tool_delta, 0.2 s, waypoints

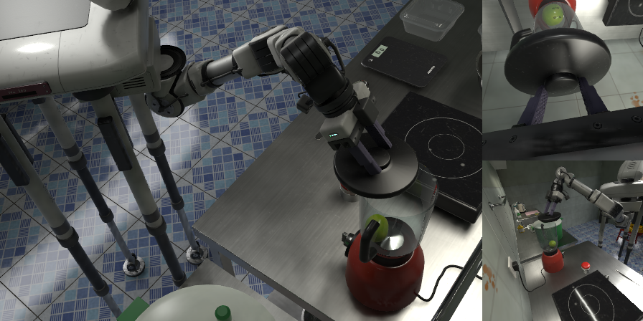R 154 739 617, 52 81 -26, 45 0 90, 50. Camera 1167, -9 76 65, 99 12 0

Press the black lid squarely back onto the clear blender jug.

R480502522500499500490
